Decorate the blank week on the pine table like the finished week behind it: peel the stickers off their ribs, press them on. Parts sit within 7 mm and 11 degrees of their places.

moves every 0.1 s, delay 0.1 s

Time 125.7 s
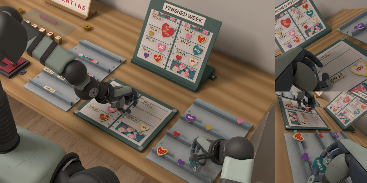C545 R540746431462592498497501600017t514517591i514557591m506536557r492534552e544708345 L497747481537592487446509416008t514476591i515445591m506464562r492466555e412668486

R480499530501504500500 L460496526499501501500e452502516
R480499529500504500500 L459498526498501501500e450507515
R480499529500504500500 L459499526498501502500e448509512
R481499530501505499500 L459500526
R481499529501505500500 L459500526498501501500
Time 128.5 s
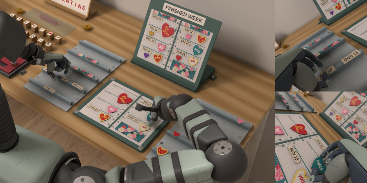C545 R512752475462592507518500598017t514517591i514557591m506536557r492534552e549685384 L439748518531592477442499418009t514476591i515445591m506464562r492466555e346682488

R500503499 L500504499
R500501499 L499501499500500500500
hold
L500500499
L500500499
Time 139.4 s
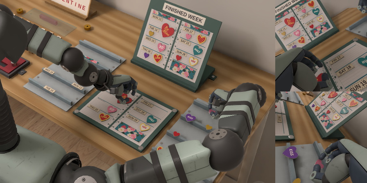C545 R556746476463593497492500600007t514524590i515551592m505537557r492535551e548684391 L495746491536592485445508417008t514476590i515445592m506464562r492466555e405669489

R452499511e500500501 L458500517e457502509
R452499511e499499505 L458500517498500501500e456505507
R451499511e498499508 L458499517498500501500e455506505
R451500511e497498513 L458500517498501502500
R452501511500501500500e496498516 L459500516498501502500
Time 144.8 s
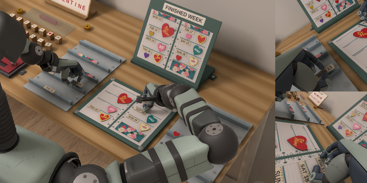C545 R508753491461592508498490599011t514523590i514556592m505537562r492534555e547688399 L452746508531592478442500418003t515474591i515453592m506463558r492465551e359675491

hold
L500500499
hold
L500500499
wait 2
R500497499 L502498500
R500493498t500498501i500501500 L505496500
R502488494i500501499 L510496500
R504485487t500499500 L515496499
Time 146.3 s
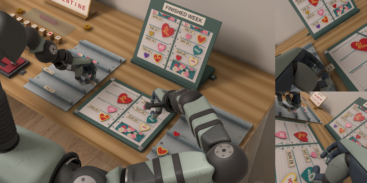C545 R514746476462592506496492600013t514522591i514557591m505537562r492534555e549686384 L464745509531593478442500418003t515474591i515452592m506463558r492465551e370672493

R517499454498499500500 L520500501
R518500455498498500500 L520500501
R518500455497498500500 L519499501
R517500455497499500500 L519499501
R516499455497499499500 L519500501
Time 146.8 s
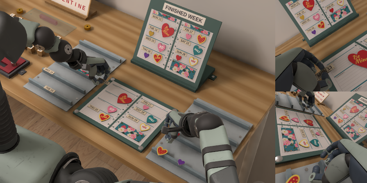C545 R524746451462592501494496600013t514522591i514557591m505537562r492534555e549695360 L475745510531592478442500418003t515474591i515452592m506463558r492465551e381671494

R516499457497499499500 L518504501
R514500462497499500500 L516507501500501500500
R510500473498499500500 L512509501
R506500483 L506509500
R502500492 L501506500
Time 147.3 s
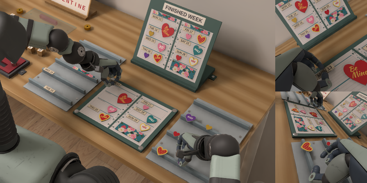C545 R532746433462592498493499600013t514522591i514557591m505537562r492534555e544709346 L484748510531592477441500419003t515474591i515452592m506463558r492465551e391673495

Le501506503
hold
hold
R499504500 L500503500
R499508500500501500500 L500507500500502500500
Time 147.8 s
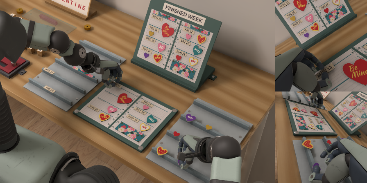C545 R532746431462592497492500600013t514522591i514557591m505537562r492534555e544710345 L484750511531592477441500419003t515474591i515452592m506463558r492465551e391675495

R499509500 L499507500
R499506500 L498505499
R499503499 L498503499
R499501499
L499500500
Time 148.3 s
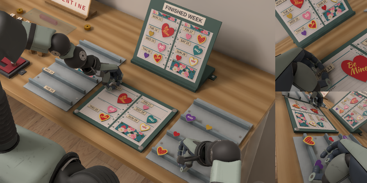C545 R532750431462592498493500600013t514522591i514557591m505537562r492534555e543711344 L485753511530592477440500420003t515474591i515452592m506463558r492465551e392677496

Rt500502500i500499501 Li500502500
Rt500505500i500496501 Lt500499500i500501500
Ri500495500 Lt500501500i500500499
Rt500502500i501494500 Li500499499
Rt500498500i501494500 Lt500502500i500498500
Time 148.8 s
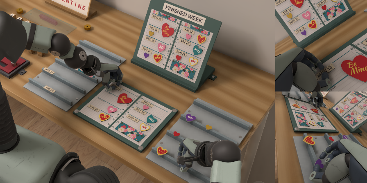C545 R532750431462592498493500600008t514524591i515553592m505537562r492534555e543711344 L485753511530592477440500420003t515474591i515452592m506463558r492465551e392677496

Ri501495500 Lt500503500i499495500m500500501r500500501
R499500500t500500499i500499499 Lt500501500m500500503r500501503
Rt500502499i500498498m500500499r500500499 Lt500499500m500500504
Rm500500497r500500498 Lr500501503
Rt500503499i500497499r500500497 Li500499500
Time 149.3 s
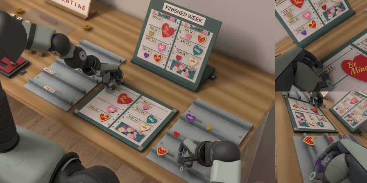C545 R532750432462592498493500600008t514524591i515550592m505537561r492534555e543711344 L485753511530592477440500420007t514475591i515447591m506464561r492466554e392677496

Rm500500497 Lt500499500r500500501
hold
Rr500501499 Lm499500501
L499498499
L500497500501500499500
R499499500 L505497503505498496500
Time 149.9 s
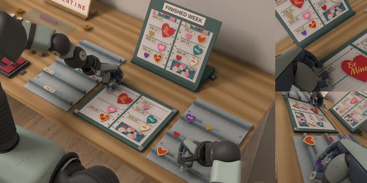C545 R532750431462592498493500600007t514524591i515551592m506537558r492535552e543711344 L485753510531592477440500420006t515474591i515447591m505464562r492467555e392677496

R499498500 L508498507508496494500
R499496500 L506500505506497495500
R499493499 L501501501
R498491499
R498491499 L498501499
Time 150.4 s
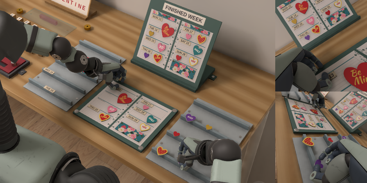C545 R532749431462592498493500600007t514524591i515551592m506537558r492535552e543710344 L488752513537592486443510418006t515474591i515447591m505464562r492467555e393678496

hold
R499498500 L499501500
hold
L498502500
hold
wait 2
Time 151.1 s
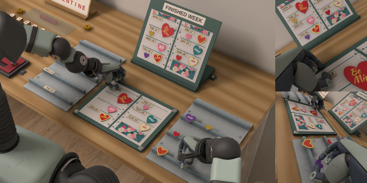C545 R532747431462592498493500600007t514524591i515551592m506537558r492535552e544710344 L487753513537592485443510418006t515474590i515447591m505464562r492467555e393678497

hold
Lt499501501
L499501499
R498499500
hold
Lt499502501
hold
R498499500 L499501500
R494498504 L499498500
R488497509 L498494500t499503501i500499500
R477497516 L493488501t499503501
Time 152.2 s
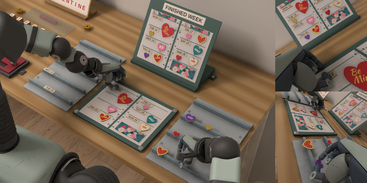C545 R531747432462592498493500600007t514524591i515551592m506537558r492535552e544709345 L487753513537592485443510418007t515474590i515447591m505464562r492467555e393678496

R467497523 L486484502500500500500t500501500
R460497529 L475485505499500501500
R456498532 L465488509
R455499533e510469539 L458492511499500501500
R455499533501499500500 L455496511498501501500t500499500
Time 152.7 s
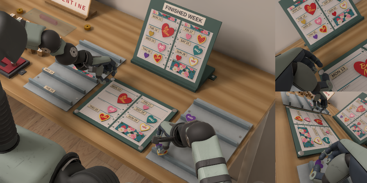C545 R514746445462592497493500600007t514524591i515551592m506537558r492535552e548698355 L478746515536592485443509418009t514476591i515446592m505464562r492467555e383674495

R455499533 L453499511498501502500
R455499533 L453500512498500502500e456509494
R455499533 L453500511498500501500
R456499533 L453500511498501501500
R456499533500499500500 L453500511498501502500
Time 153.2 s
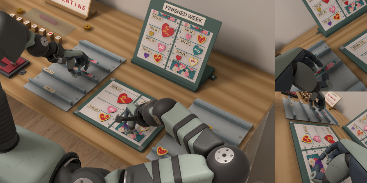C545 R491746463462592497492500600007t514524591i515551592m506537558r492535552e548682383 L454745521534592482443505418008t514476591i515446592m505464562r492467555e359677492

R457501531e480488558 L454499511498500502500
R460503530e478495553 L457499511498500501500
R464505526 L462500509498500501500
R473508519 L473500506
R484508511 L483499503
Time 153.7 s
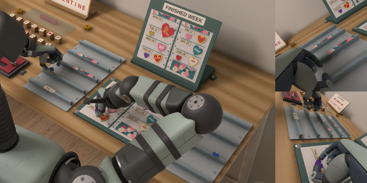C545 R469747479462593496491501600007t514524591i515551592m506537558r492535552e537675412 L430746527532592478442501418008t514475591i515446592m505464562r492467555e341683484

R494506504 L493499500500501501500
R499502500
L501499499
hold
hold
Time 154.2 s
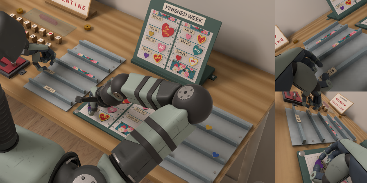C545 R464750482462593496492500600007t514524591i515551592m506537558r492535552e534676418 L426746528531592477441500419008t514475591i515446592m505464562r492467555e338684483

L500499499
R502499499
R502499498
hold
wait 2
R501504499 L500504498
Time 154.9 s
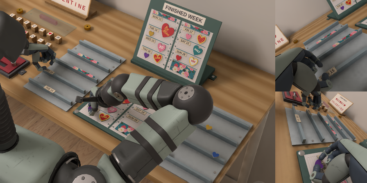C545 R465749482462593496492500600007t514524591i515551592m506537558r492535552e534676417 L426746528531592477441500419008t514475591i515446592m505464562r492467555e338684483

R501508499500501500500 L501508498
R501508499 L501509499
R501506499 L500507499
hold
R500501499 L500501498
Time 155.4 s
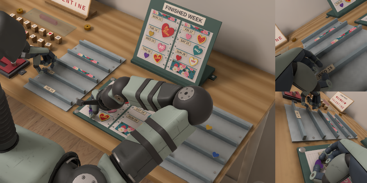C545 R465753482462593497492501600007t514524591i515551592m506537558r492535552e534678418 L426750528531592477441500419008t514475591i515446592m505464562r492467555e338685483

hold
R500500499500501500500t500501499i501498499 Lt500497499i500503500
Rt499500500i500499500 Lt500496499i500505500
Rt500499500i500501500 Lt500496500
Lt500499500i500505500
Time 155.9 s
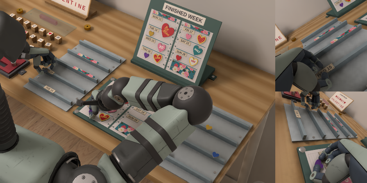C545 R465753482462593497493501600007t514524591i515551592m506537558r492535552e534678419 L426750528531592477441500419004t514473590i515449592m505464562r492467555e338686483

Rt500498500i499502500 Lt500503500i500505500
Rt500497500i499505500m500500502r500499502 Li500505500
Rt500499500m500500503r500499503 Lt500500499i500501499
Ri500503499m500500503 L500500498t501497499i501502498m500500498r500499498
Rm500500503r500500502 Lm500500497r500500498
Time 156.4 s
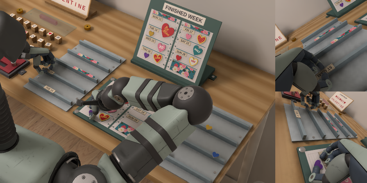C545 R465753482462593497493501600012t514522591i514556592m506537560r492534554e534678419 L426750528531592477441500419004t514474590i515452592m505464562r492466555e338685483

Lt500497500r500500497
Rt501501500 Lm500500498r500500498
Lm500500498
Lt500498499r500499499
hold
R500498499
R500497499
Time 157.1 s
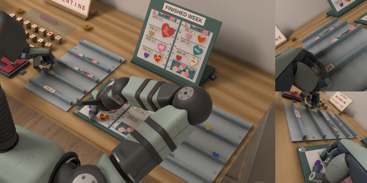C545 R465753482462593497493501600011t515523591i515556591m505537562r492534555e534678419 L426750528531592477441500419003t514473590i516452592m505464558r492465551e338686483

R500496502504501500500
R499497509509503501500 L500498499
R498499510510504501500 L500496499
R499501504 L501494499i500503499
R500502499 L500492499
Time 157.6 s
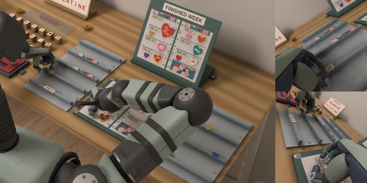C545 R464752486462592508497490599011t515523591i515556591m505537562r492534555e534680419 L426749528531592477441500419003t514473590i516452592m505464558r492465551e338685483

L500491499
R501501499 L500493499
L500496499
R500501498
R500501498t499500500
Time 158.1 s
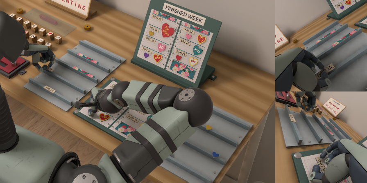C545 R465753486462592508498490599011t515523591i515556591m505537562r492534555e535680419 L426746528531592477441500419003t514473590i515452592m505464558r492465551e338684483

hold
hold
R501497499t499499500 L504498496
R501493498t499497500i500502500 L509497493
R505488495t499493500i499505500 L517496488
R511486490t499493500i499506500 L523496483
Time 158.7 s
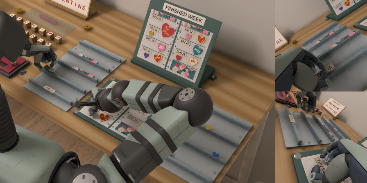C545 R465751486462592508497490599013t514522590i514557591m505537562r492534555e535679419 L428746526531592477442500419003t514473590i515452592m505464558r492465551e339684483

R521486482499499500500i499505500 L528497479
R530489474498499500500e521502461 L530498477
R536492469498499500500 L531499476
R539496466498499500500 L531498477
R540498466498499500500 L530499477e528491510
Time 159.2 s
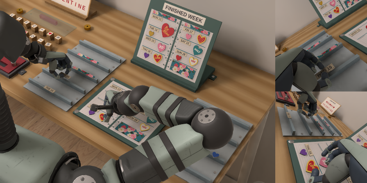C545 R479746474462592506496492600022t513516590i513563592m505537562r492534555e543679402 L443745515531592477441500419003t514473590i515452592m505464558r492465551e349677487

R541500466497499500500 L530499477
R541500466497498499500 L530499478
R540500466497498499500 L530499478501500499500
R540500465 L530500477
R539500466498499500500 L529500478
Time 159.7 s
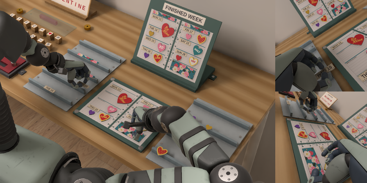C545 R501746456462592501494497600022t513516590i513563592m505537562r492534555e550688372 L460745504531592478442500419003t514473590i515452592m505464558r492465551e364672491

R537499469497499500500 L528503480
R533500473 L525506482
R523500480498499499500 L518509487
R514500487 L510510492
R506499494 L503507496
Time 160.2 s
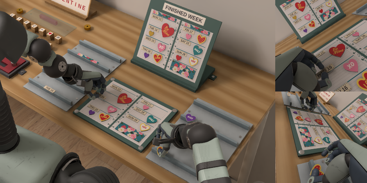C545 R518746442462592497492500600022t513516590i513563592m505537562r492534555e547701352 L473748495531592478442500419003t514473590i515452592m505464558r492465551e382668492

R501499498 Le503504502
hold
hold
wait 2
R498499500
R497499501 L498499500
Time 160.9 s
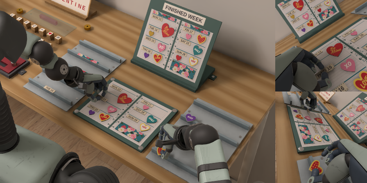C545 R519746441462593497492500600022t513516590i513563592m505537562r492534555e547702351 L473749494531592478442500419003t514473590i515452592m505464558r492465551e384670493

hold
hold
hold
R499504499 L499504499
R499509499 L499508499
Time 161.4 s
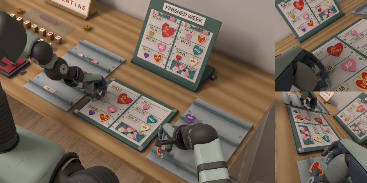C545 R518746442462593497492500600022t513516590i513563592m505537562r492534555e547702352 L473749494531592478442500419003t514473590i515452592m505464558r492465551e384670493

R499509500 L499508499
R499506500 L499505500500500501500
R499504500 L498503500
hold
L499500500
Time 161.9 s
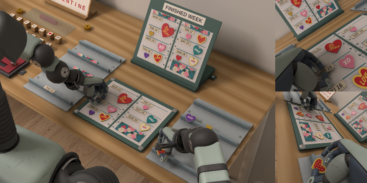C545 R518750442462593497492500600022t513516590i513563592m505537562r492534555e547702351 L473753494530593478441500419003t514473590i515452592m505464558r492465551e385671494

Rt500502500i500498500 Li500501499
Rt501505500i501495500 Lt500499500i500501500
Lt500501500i500499500
Rt500499500i500495500
Ri500495500 Lt500502500i500499500
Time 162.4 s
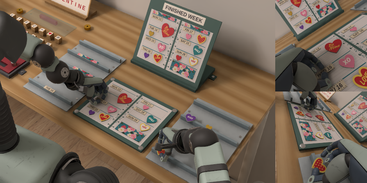C545 R519750441462593497492500600018t514518591i514559592m505537562r492534555e547702351 L473753494530593478442500419003t514473590i515452592m505464558r492465551e385671494

R498500500i500495500 Lt500503500i499495500m500500502r500501502
Ri501495500 Lt500501500r500501503
Rt500501500i500499500 Lt500499500
Rt500503500i500498499m500500498r500500499 Lm500500502r500500502
Rm500500497r500500498
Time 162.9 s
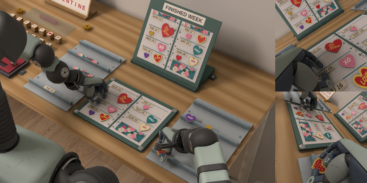C545 R518750442462593497492500600017t513516590i515555592m506537562r492534555e547702351 L473753494530593478442500419007t514475590i515447592m505464560r492466554e385671494

Lm500500502r500500501
Rt500501499m500500497r500500498
Rr500500498
L499498500
L499497500500499499500
R499499500 L504496503504497496500
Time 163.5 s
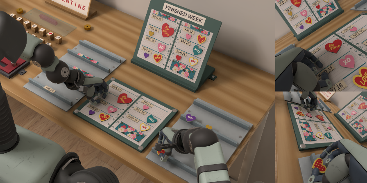C545 R518750441462593497492500600016t513517590i514556592m506537558r492534552e547702351 L473753494531593478442500419006t514474590i515446592m505464562r492466555e385671494

R499498500 L508497506508496493500
R499496500 L506500505507497495500
R499493499 L501502502
R498491499
R498492499 L498501499
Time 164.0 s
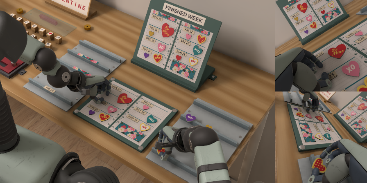C545 R518748441462593497492500600016t513517590i514556592m506537558r492534552e547702351 L476752497537592487446510417006t514474590i515446592m505464562r492466555e387672494

R499494500
L499501499
hold
L499501499
Lt500501501
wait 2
R499498504 L499497500
R499497510 L498493500t500503501i500499499
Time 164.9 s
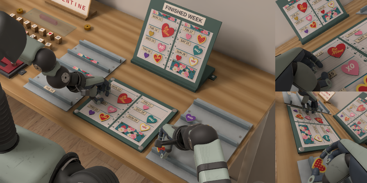C545 R518747442462593497492500600016t513517590i514556592m506537558r492534552e547702352 L476753497537592487446510417006t514474590i515446592m505464562r492466555e388672494

R498497519 L493488501
R498497526 L485485502499500500500t500501500
R498498532 L473486505498501501500e466498498
R499498536e505481536 L461489507498501502500e454504498
R498499537 L454493509498501502500e446507495
